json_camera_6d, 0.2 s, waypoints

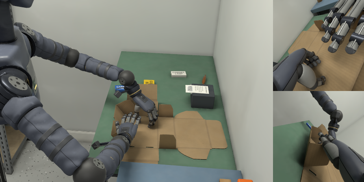R -31 202 1546, 24 47 85, 0 -87 49, 29, tips 56 104 73, 27 143 96, 4 153 102, -18 145 97, -40 123 85. L 36 145 1669, 0 86 51, -85 -27 45, 40, tips 15 -21 124, 21 -76 125, 4 -75 125, -12 -76 122, -28 -77 110. Base. Camera 1785, 2 -86 -50
{"right": {"position": [-0.031, 0.202, 1.546], "rotation": [-0.972, 0.112, 0.208, 0.004, -0.873, 0.487], "gripper": 0.029, "thumb": [0.056, 0.104, 0.073], "index": [0.027, 0.143, 0.096], "middle": [0.004, 0.153, 0.102], "ring": [-0.018, 0.145, 0.097], "little": [-0.040, 0.123, 0.085]}, "left": {"position": [0.036, 0.145, 1.669], "rotation": [-0.524, 0.431, -0.735, -0.852, -0.269, 0.450], "gripper": 0.040, "thumb": [0.015, -0.021, 0.124], "index": [0.021, -0.076, 0.125], "middle": [0.004, -0.075, 0.125], "ring": [-0.012, -0.076, 0.122], "little": [-0.028, -0.077, 0.110]}, "base": [0.000, 0.000, 0.000]}

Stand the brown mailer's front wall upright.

{"right": {"position": [-0.007, 0.220, 1.555], "rotation": [-0.990, -0.034, 0.139, 0.097, -0.874, 0.476], "gripper": 0.029, "thumb": [0.055, 0.104, 0.074], "index": [0.027, 0.144, 0.097], "middle": [0.004, 0.153, 0.102], "ring": [-0.018, 0.145, 0.097], "little": [-0.040, 0.123, 0.085]}, "left": {"position": [0.032, 0.159, 1.681], "rotation": [-0.528, 0.423, -0.737, -0.849, -0.290, 0.441], "gripper": 0.047, "thumb": [0.013, -0.013, 0.124], "index": [0.022, -0.073, 0.125], "middle": [0.004, -0.075, 0.126], "ring": [-0.012, -0.076, 0.122], "little": [-0.027, -0.077, 0.110]}, "base": [0.000, 0.000, 0.001]}
